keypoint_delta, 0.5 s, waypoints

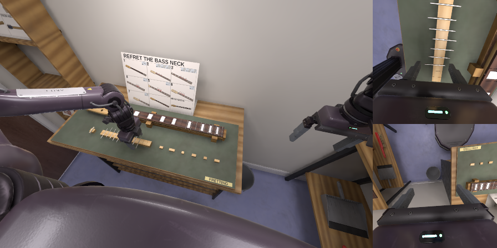R 380 372 200, 0 100 0, -96 0 27, 110. L -246 617 340, 0 100 0, 25 0 97, 72. Base. Head 16 54. Camera 676, 0 82 58, 100 0 0

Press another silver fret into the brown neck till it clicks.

R500500500500500500500500500 L501500499501499501501500500 B500501500
